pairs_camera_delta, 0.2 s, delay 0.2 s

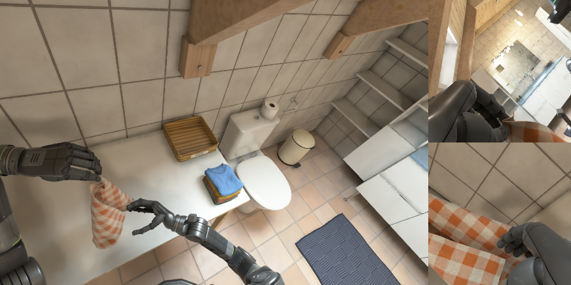R -273 259 715, -89 19 -42, -40 -77 49, 74, tips 15 2 124, 21 91 126, 4 92 125, -13 92 122, -28 94 107. L -294 84 516, 53 36 77, -85 29 45, 0, tips 15 -42 123, 21 -56 125, 4 -54 125, -13 -51 122, -27 -52 109. Base. Camera 994, 23 -60 -76

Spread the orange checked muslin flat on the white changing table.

R: position x=-7 y=-8 z=+3 rotation rx=+0.2 ry=-0.7 rz=-1.0 grip=+1 thumb thumb_x=+0 thumb_y=+0 thumb_z=+0 index index_x=+0 index_y=-1 index_z=+0 middle middle_x=+0 middle_y=+0 middle_z=+0 ring ring_x=+0 ring_y=+0 ring_z=+0 little little_x=+0 little_y=-1 little_z=+0 | L: position x=+0 y=+0 z=+0 grip=+1 thumb thumb_x=+0 thumb_y=-2 thumb_z=-1 index index_x=-1 index_y=+2 index_z=+0 middle middle_x=+0 middle_y=+0 middle_z=+0 ring ring_x=+0 ring_y=+0 ring_z=+0 little little_x=+0 little_y=+0 little_z=+0 | base forward=+0 left=+0 turn_left=+0.0
